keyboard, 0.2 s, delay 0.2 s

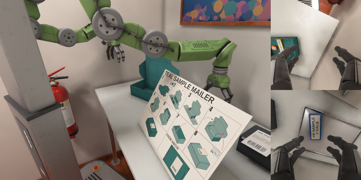R 356 393 655, 0 100 0, -68 0 74, 64, tips 19 -40 147, 18 40 146, -18 40 147, -18 -40 147. L -155 251 1088, 1 100 2, -68 0 73, 103, tips 18 60 147, 18 -59 147, -18 -60 147, -18 60 147. Base. Camera 490, -3 42 91, 100 7 0

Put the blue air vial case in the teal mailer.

R> a2 f29 s3 k1 e1 j1
